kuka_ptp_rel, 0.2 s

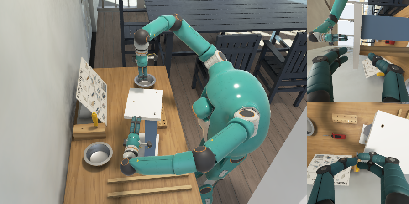R joints 132 56 -95 84 -55 95 137, 464 -128 439, 0 0 -100, -10 100 0, 0, tips 0 -9 129, 12 8 131, -12 5 130. L joints 98 63 -107 69 25 84 66, 508 135 368, -22 -98 0, 0 0 -100, 49, tips 0 33 145, 12 -33 147, -12 -32 147. Torso joints 478. Base. Camera 566 958 1283, -11 -72 -68, -99 12 4

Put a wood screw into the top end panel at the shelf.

R: PTP_REL {A1 0.80, A2 -7.74, A3 0.31, A4 -9.84, A5 0.84, A6 2.19, A7 1.77}
L: GRIP(48.7)
